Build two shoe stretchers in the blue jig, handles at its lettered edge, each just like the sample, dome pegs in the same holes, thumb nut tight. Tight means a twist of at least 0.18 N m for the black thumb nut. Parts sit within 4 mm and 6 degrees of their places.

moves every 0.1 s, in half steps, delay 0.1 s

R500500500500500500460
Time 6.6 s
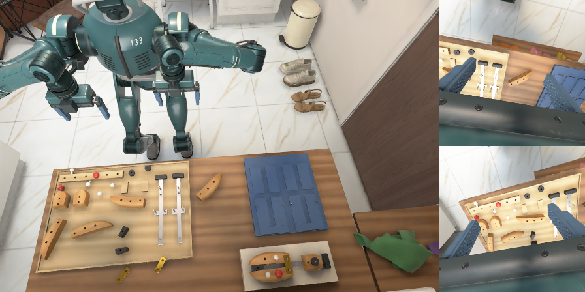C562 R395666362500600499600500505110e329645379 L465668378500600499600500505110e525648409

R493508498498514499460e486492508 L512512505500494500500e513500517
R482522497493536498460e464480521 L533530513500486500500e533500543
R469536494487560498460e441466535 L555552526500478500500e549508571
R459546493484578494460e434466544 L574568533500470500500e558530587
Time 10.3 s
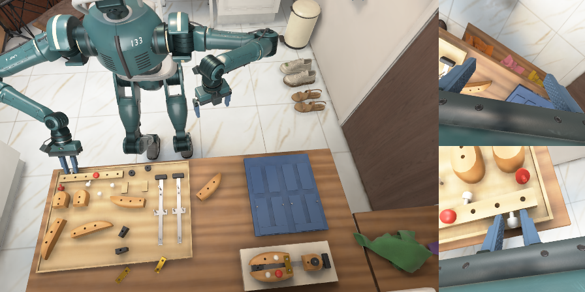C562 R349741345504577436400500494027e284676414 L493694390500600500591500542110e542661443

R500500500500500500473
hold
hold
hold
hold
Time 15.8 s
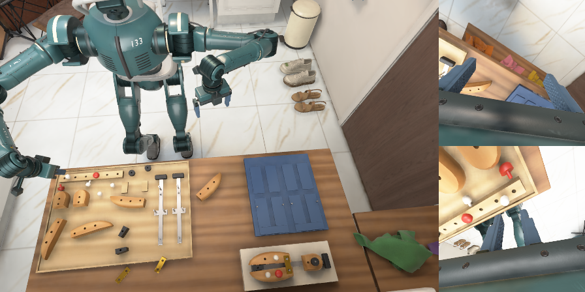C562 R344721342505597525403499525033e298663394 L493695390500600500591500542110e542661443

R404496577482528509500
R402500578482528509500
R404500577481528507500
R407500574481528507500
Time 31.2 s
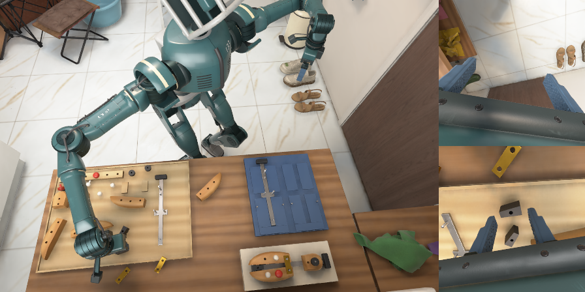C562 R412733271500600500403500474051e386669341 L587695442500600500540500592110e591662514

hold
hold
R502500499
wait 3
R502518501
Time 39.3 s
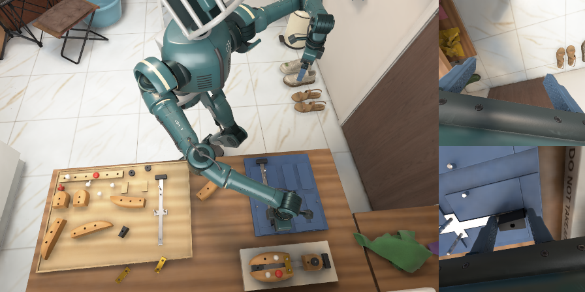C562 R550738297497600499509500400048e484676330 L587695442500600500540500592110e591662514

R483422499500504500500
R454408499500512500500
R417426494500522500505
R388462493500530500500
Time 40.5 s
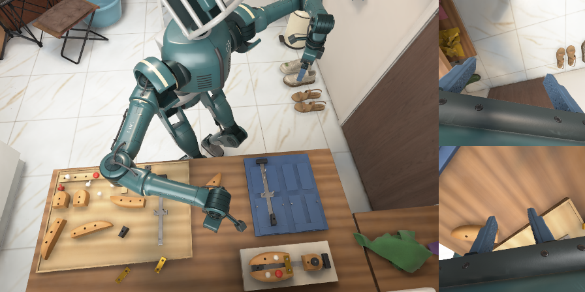C562 R490720293498600499455498411050e417668321 L587695442500600500540500592110e591662514

R365500493502536501500
R365500493501536502500
R365500493500536500500
R365500493500536500500
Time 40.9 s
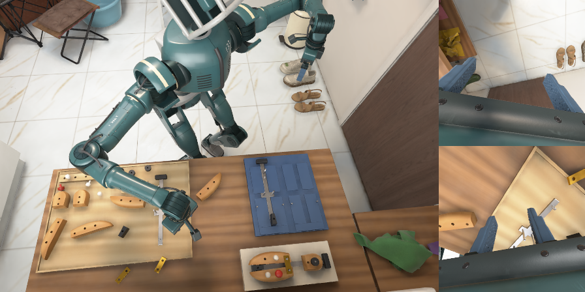C562 R462720292499600500433499426050e396668333 L587695442500600500540500592110e591662514

R365498493500536500500
R367500492500536500500
R367500492500536500500
R366500490501536502500e452504559
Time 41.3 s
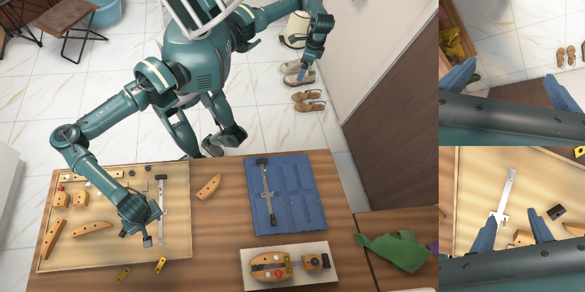C562 R434720290500600500416500446050e381667347 L587695442500600500540500592110e591662514

R364498491499536502500e460506555
R365498493498536501500e465504552
R365498493500536500500e471500546
R367500492500536500500e481500535
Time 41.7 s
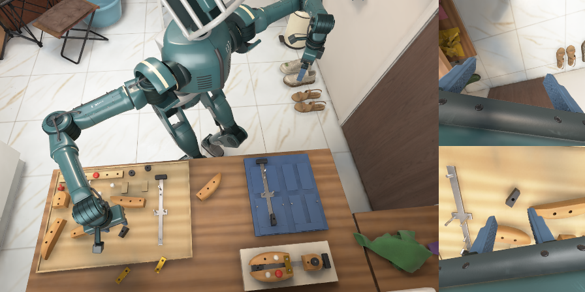C562 R405720288500600500405500470050e374668357 L587694442500600500540500592110e591662514

R369500492501536502500e486500525
R367500492499536502500e492500517
R365500493498536501500e498502507
R365500493500536500500e502500493
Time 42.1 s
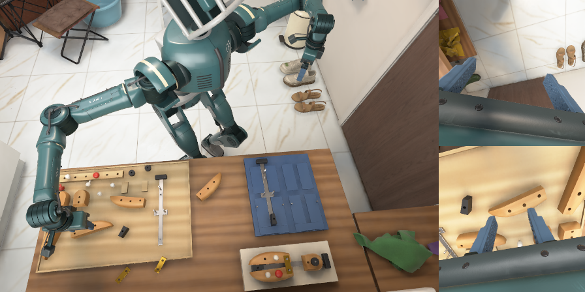C562 R378720286500600500400500496050e372668361 L587695442500600500540500592110e591662514

R371508491500534500500e510500478
R377526491499532502500
R405546494499526502500
R447560496499514502500
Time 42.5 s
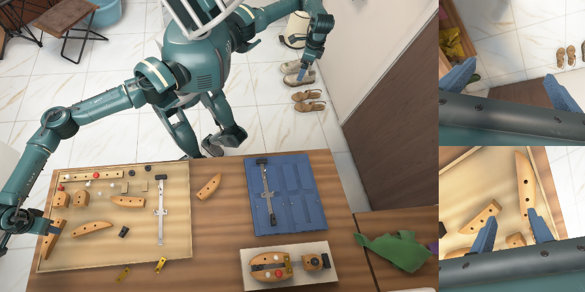C562 R351724285501600500402501520050e375669355 L587695442500600500540500592110e591662514

R480552495
R495526497
R499506498501500502500
hold
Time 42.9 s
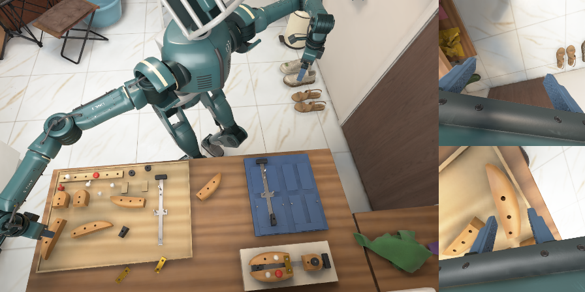C562 R347732284500600500403500523050e376670353 L587694442500600500540500592110e591662514

hold
R506520498
R508538500
R506544500
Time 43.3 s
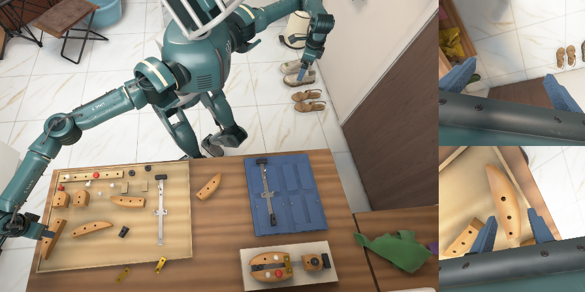C562 R348734284500600500403500524050e377670353 L587695442500600500540500592110e591662514

R502538499
R499524498
R500512500
hold
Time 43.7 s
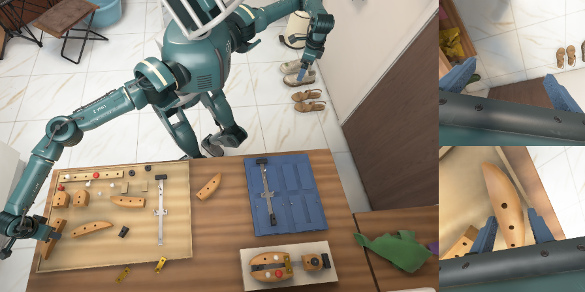C562 R348741284500600500403500524050e377671352 L587694442500600500540500592110e591662514

hold
hold
R500500500500502500460
R500500500500502500460
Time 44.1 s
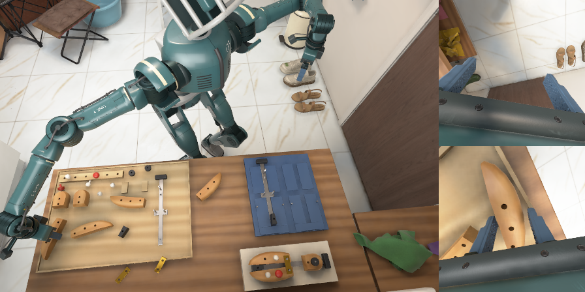C562 R348741284500600500403500524047e377671352 L587695442500600500540500592110e591662514

R500500500500500500460
R500500500500500500462
hold
hold
R502484499
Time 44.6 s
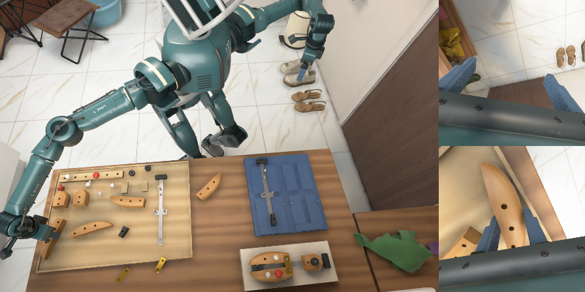C562 R348741284500600500403500525037e377671352 L587695442500600500540500592110e591662514

R502454499
R500432500e493494510
R500428500
R500446500
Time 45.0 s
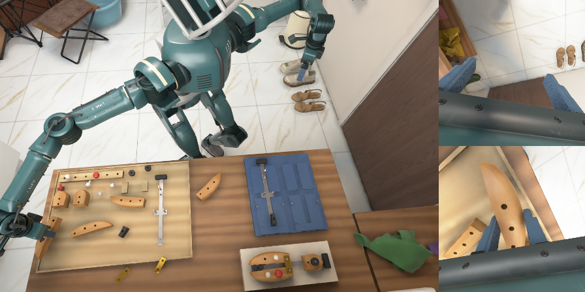C562 R348730284500600500403500525037e376669354 L588694442500600500540500592110e591661514

R500474500
hold
hold
hold
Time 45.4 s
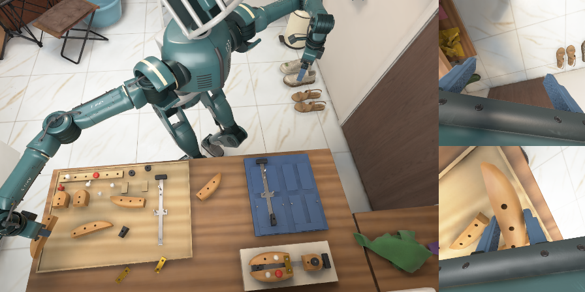C562 R348726284500600500403500525037e376669354 L587694442500600500540500592110e591662514

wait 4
R511470501500498500500
R526444503
R565444509500498500500
R601466513499496498500
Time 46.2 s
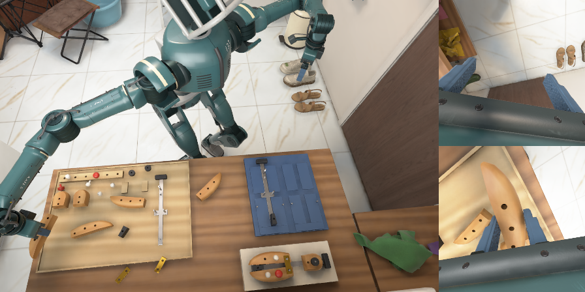C562 R352719285499600500403499524037e374667358 L587694442500600500540500592110e591662514

R623486517500494500500e480506533
R630496517501494498500e490508522
R632500516501494498500e496506507
R634500516501494498500e501502496
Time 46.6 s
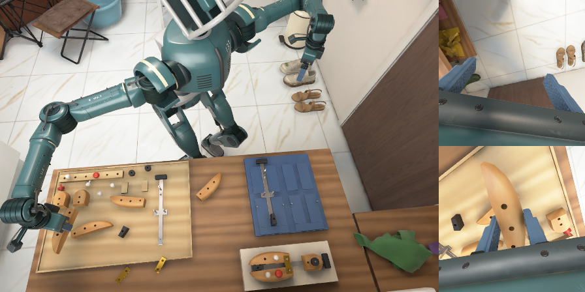C562 R377716288499600499402499520037e371668363 L587695442500600500540500592110e591662514

R634502518501494498500e506502486
R634502518501494498500e510500476
R634502516502494499500e517500466
R634502516502494499500e523500456
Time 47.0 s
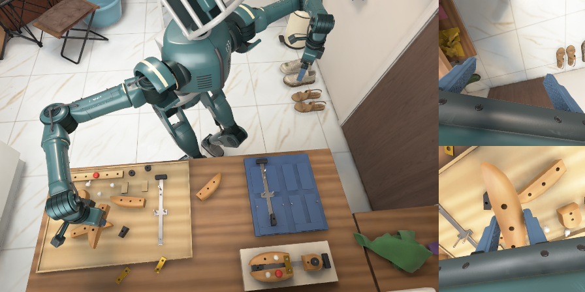C562 R404716292499600500401499516037e373668359 L587694442500600500540500592110e591662514

R632502516e529500450
R630500517499494498500
R632500516499494498500
R632500516500494500500
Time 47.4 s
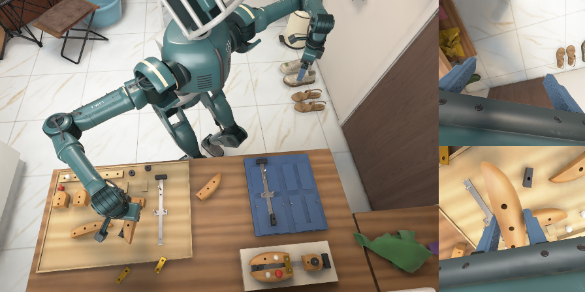C562 R431716295499600500401499512037e380668347 L587694442500600500540500592110e591662514

R630500517502494499500
R630500517502494499500
R630500517499494498500
R629500515499494498500
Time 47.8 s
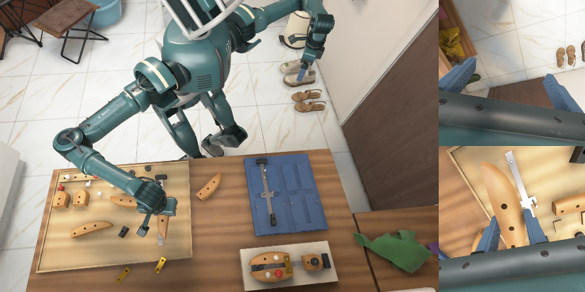C562 R458716299499600500400499508037e395668333 L587694442500600500540500592110e591662514

R629500515500494500500e595494440 Le500502500
R629500515500494500500
R632500516
R630500517499494498500
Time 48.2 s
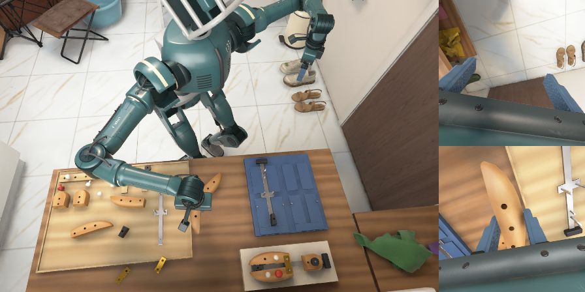C562 R485716302499600500400499503037e417667321 L588695442500600500540500592110e591662514

R630500517499494498500
R629500515500494500500
R629500515500494500500
R629500515499494498500
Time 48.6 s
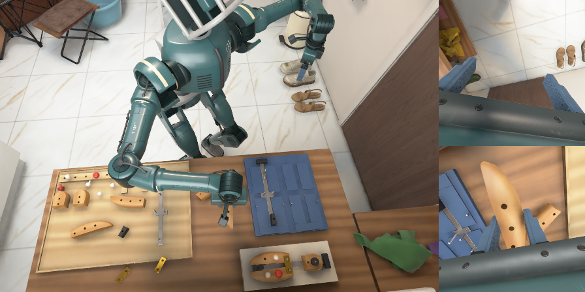C562 R513716306499600501400499499037e442667317 L587695442500600500540500592110e591662514

R629504515499494498500
R623510515499494498500
R588528510
R547542505498498499500
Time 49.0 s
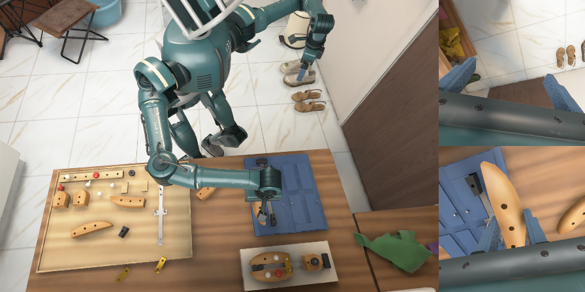C562 R539718310499600501400499495037e466668321 L588695442500600500540500592110e591662514

R516532499
R504512499
hold
hold
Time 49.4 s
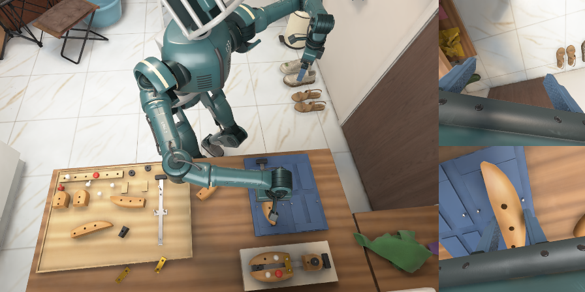C562 R542723310499600500400499495037e468670322 L587695442500600500540500592110e591662514

hold
hold
R499508498
R499514496
R500518500
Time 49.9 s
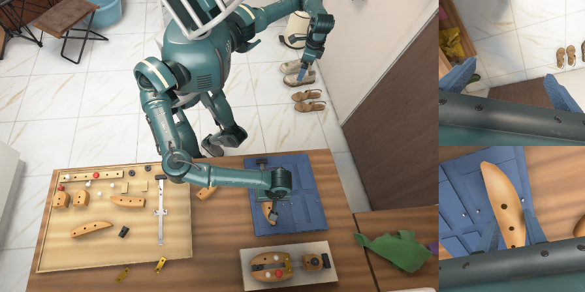C562 R542724310499600500400499495037e468671322 L587695442500600500540500592110e591662514

R501516504e500502500
R501522504e498504501
R501530502e498506501
R500536500e502516501
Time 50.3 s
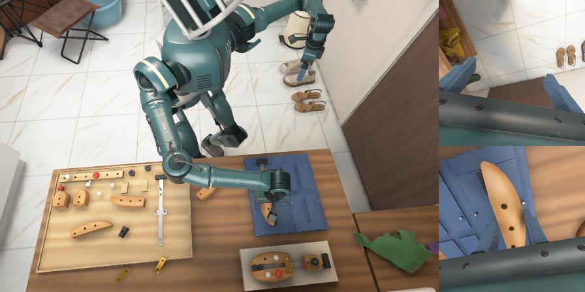C562 R542728310499600500400499495037e468672322 L587695442500600500540500592110e591662514

R500536500
R500534500
R499532498
R499520498
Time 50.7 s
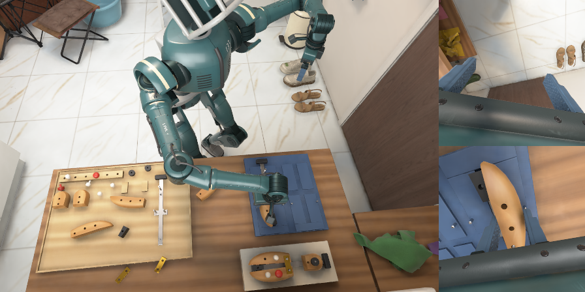C562 R542736310499600500400499495037e469676322 L587695442500600500540500592110e591662514

R500506500
hold
hold
R500506500500500500514
R500506500500500500506
